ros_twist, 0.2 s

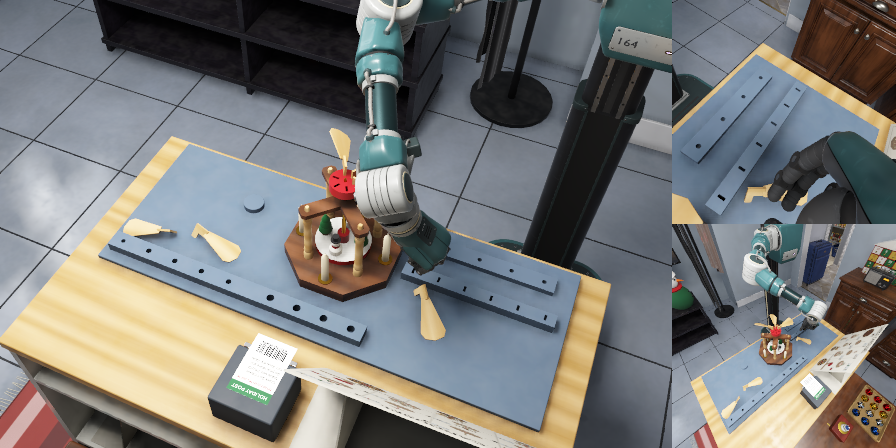R 527 -249 983, -24 -31 -92, -12 95 -29, 12, tips 15 33 124, 23 60 125, 6 61 125, -10 40 66, -21 39 59. Base. Camera 1255 -86 1948, -58 -25 -78, -40 92 1

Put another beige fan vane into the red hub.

twist: {linear: {x: 0.031, y: 0.113, z: -0.195}, angular: {x: 0.01, y: 0.23, z: 1.01}}
gripper: {position: 0.012}
thumb: {thumb_x: 0.000, thumb_y: 0.000, thumb_z: 0.000}
index: {index_x: 0.000, index_y: 0.000, index_z: 0.000}
middle: {middle_x: 0.000, middle_y: 0.000, middle_z: 0.000}
ring: {ring_x: 0.000, ring_y: 0.000, ring_z: 0.000}
little: {little_x: 0.000, little_y: 0.000, little_z: 0.000}
cmd_vel: {linear: {x: 0.000, y: 0.000}, angular: {z: 0.00}}
